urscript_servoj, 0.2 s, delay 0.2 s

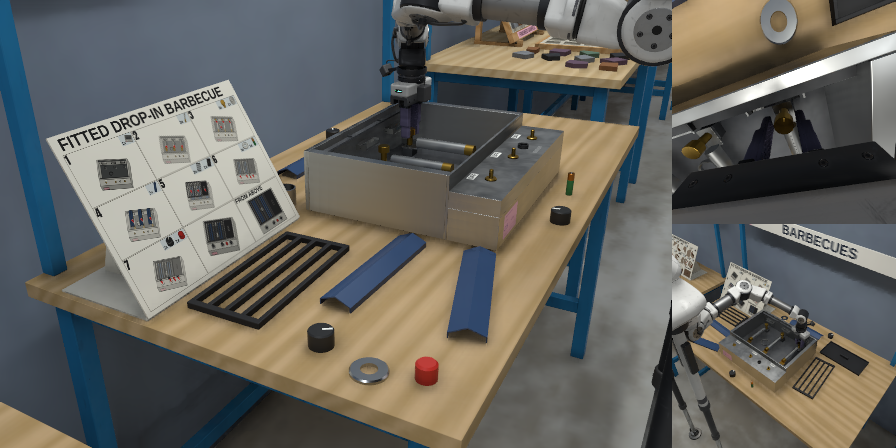R joints -6 98 114 77 77 69 -61, 761 -296 79, 0 0 -100, -12 -99 0, 31. Torso joints 670. Base. Camera 149 1122 543, 46 -79 -42, -87 -49 -2
servoj([-0.1002, 1.7041, 1.9836, 1.3517, 1.3372, 1.2070, -1.0607])
rq_move(182)
set_torso([0.670])
set_base([0.000, 0.000, 0.0000])

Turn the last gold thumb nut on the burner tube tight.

servoj([-0.0830, 1.7437, 2.0403, 1.3536, 1.2756, 1.1624, -1.9520])
